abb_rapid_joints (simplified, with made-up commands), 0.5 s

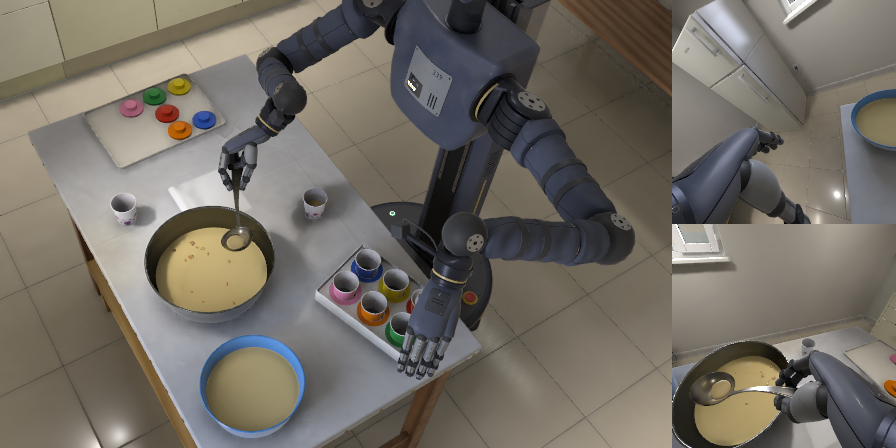R joints 42 28 -45 121 15 -96 104, 556 -90 193, 34 48 -81, 78 -62 -4, 6, tips 15 41 124, 24 66 125, 7 57 125, -10 41 61, -21 41 55. L joints 108 76 -89 100 -113 86 -127, 538 473 336, 0 0 -100, -85 -52 0, 96, tips 15 12 123, 21 -106 124, 4 -106 125, -13 -107 122, -28 -104 102. Torso joints 655. Base. Camera 1094 848 1522, -40 -44 -80, -81 59 8
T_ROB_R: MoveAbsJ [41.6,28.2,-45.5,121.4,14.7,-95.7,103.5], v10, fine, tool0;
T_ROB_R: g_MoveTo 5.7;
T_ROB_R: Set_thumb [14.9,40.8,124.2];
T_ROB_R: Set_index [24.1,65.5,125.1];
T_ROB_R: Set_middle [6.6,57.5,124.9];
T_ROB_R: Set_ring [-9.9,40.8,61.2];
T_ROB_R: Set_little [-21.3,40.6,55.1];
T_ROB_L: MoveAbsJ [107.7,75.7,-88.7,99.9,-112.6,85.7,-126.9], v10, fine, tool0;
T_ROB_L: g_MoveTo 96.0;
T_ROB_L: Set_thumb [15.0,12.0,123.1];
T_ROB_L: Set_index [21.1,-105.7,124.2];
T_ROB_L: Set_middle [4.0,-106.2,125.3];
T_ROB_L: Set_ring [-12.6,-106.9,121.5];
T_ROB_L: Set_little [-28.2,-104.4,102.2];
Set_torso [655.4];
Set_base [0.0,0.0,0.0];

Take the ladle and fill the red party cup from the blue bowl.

T_ROB_R: MoveAbsJ [41.4,28.3,-45.4,121.6,14.7,-95.5,103.6], v400, fine, tool0;
T_ROB_R: g_MoveTo 0.0;
T_ROB_R: Set_thumb [15.5,44.6,122.9];
T_ROB_R: Set_index [23.8,63.4,124.6];
T_ROB_R: Set_middle [6.5,56.7,124.2];
T_ROB_R: Set_ring [-10.0,40.7,61.1];
T_ROB_R: Set_little [-21.1,40.5,55.1];
T_ROB_L: MoveAbsJ [107.7,75.6,-88.6,99.9,-112.7,85.8,-126.9], v400, fine, tool0;
Set_base [0.0,0.0,16.0];
